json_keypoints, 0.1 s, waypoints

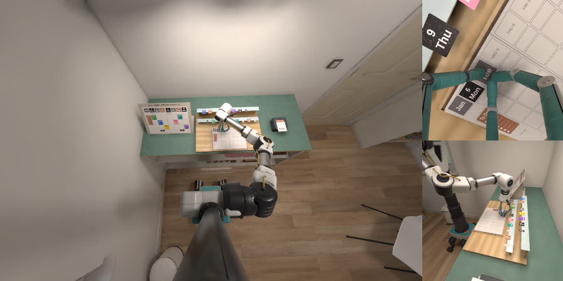R 594 -124 43, -10 0 -100, -99 -5 10, 7, tips 0 -18 199, 6 2 198, -5 2 198. Base. Camera 33 -8 1194, 38 -1 -93, -2 -100 0
{"arm": {"points": [605.6, -124.3, 162.3, 607.3, -123.3, 41.6, 580.8, -124.7, 44.1], "thumb": [0.0, -18.2, 198.6], "index": [5.6, 2.1, 198.4], "middle": [-4.7, 1.8, 198.3]}, "base": [0.0, 0.0, 0.000]}

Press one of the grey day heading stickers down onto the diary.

{"arm": {"points": [604.5, -123.9, 154.0, 602.3, -123.3, 33.4, 577.8, -124.6, 36.4], "thumb": [0.0, -19.7, 199.6], "index": [2.4, 1.1, 197.6], "middle": [-1.5, 0.9, 197.6]}, "base": [-0.1, 0.2, 0.000]}
